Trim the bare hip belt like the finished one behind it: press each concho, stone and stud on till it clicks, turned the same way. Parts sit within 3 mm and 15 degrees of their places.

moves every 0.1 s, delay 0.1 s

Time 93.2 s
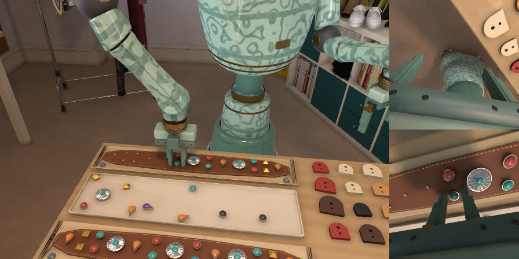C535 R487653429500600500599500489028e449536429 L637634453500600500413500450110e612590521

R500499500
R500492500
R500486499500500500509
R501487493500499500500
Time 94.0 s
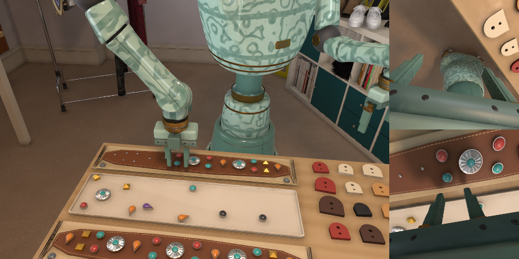C535 R489647419500600500600500494037e447532429 L637634454500600500413500450110e612590521

R506499454500492500500
R506499454500493501500
R506500454499493501500
R506502455499493500500
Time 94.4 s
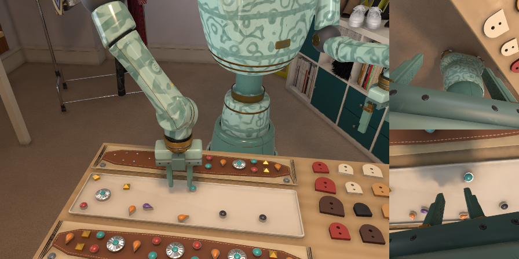C535 R492646399500600500600500505037e454533423 L637634453501600500413500450110e612590521

R505504459500493500500
R504506470500495500500
R503507481499497500500
R501505492499498500500
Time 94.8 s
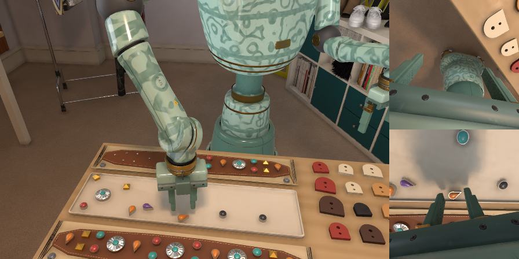C535 R495648383500600500599500514037e464537418 L637634453500600500413500450110e612590521

hold
hold
hold
R499504500500505500500
R499508500500509500500
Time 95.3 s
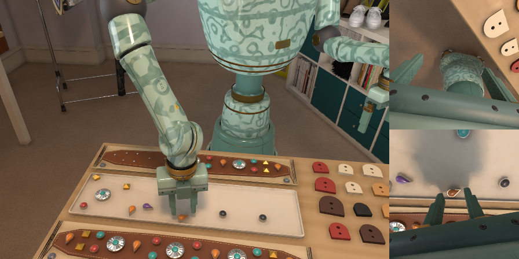C535 R495649382500600500599500515037e465538418 L637634453500600500413500450110e612590521

R500511500500506500500
R500511501500502500500
R500507501
R499501500500500501463
